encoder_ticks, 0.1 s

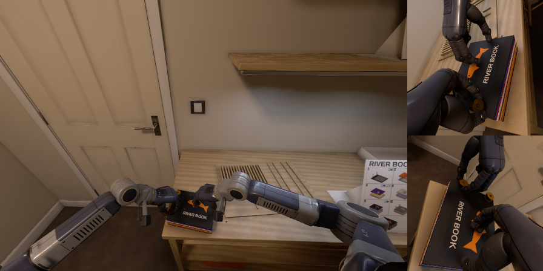R joints 47 62 -98 103 59 -52 2, 443 -50 66, 1 0 -100, 56 83 1, 52, tips 15 13 124, 24 80 125, 7 80 125, -10 40 66, -22 39 59. L joints 54 55 -90 100 69 -61 -23, 447 92 67, 0 0 -100, -43 90 0, 15, tips 18 -31 124, 25 -63 126, 5 -60 125, -10 -40 61, -21 -40 55. Torso joints 606. Base. Camera 120 -9 665, 82 -9 -57, -11 -99 0
2584,2749,932,3221,2718,1458,2076,52,15,13,124,24,80,125,7,80,125,-10,40,66,-22,39,59,2663,2674,1021,3186,2833,1356,1786,15,18,-31,124,25,-63,126,5,-60,125,-10,-40,61,-21,-40,55,606,0,0,2048

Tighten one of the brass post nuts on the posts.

2586,2743,924,3215,2716,1461,2072,52,15,12,125,24,80,125,7,80,126,-10,40,66,-21,39,59,2621,2712,1038,3119,2972,1326,1595,1,19,-60,112,21,-45,119,5,-48,119,-10,-40,58,-21,-40,54,605,0,0,2048
